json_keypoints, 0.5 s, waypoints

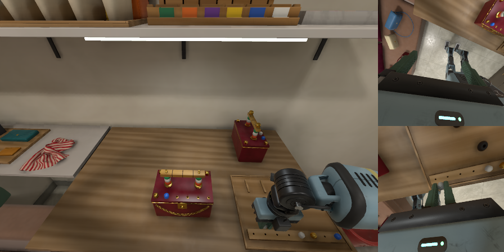R 312 -275 870, 0 1 -100, -15 -99 -1, 15. L 289 301 1206, 0 0 -100, 0 -100 0, 110. Base. Head -7 37. Camera 152 -11 1409, 79 -10 -60, -12 -99 0
{"right": {"points": [312.8, -275.4, 990.3, 315.1, -257.5, 870.4, 309.8, -292.0, 870.2]}, "left": {"points": [288.5, 300.9, 1325.7, 288.5, 235.8, 1205.7, 288.6, 365.8, 1205.6]}, "base": [0.0, 0.0, 0.000], "head": [-0.121, 0.650]}

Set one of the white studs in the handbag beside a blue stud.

{"right": {"points": [375.9, -110.3, 1076.8, 376.8, -99.9, 956.8, 373.8, -119.7, 956.7]}, "left": {"points": [289.1, 301.3, 1325.3, 289.0, 236.1, 1205.4, 289.2, 366.1, 1205.3]}, "base": [0.1, 0.0, 0.000], "head": [-0.122, 0.650]}
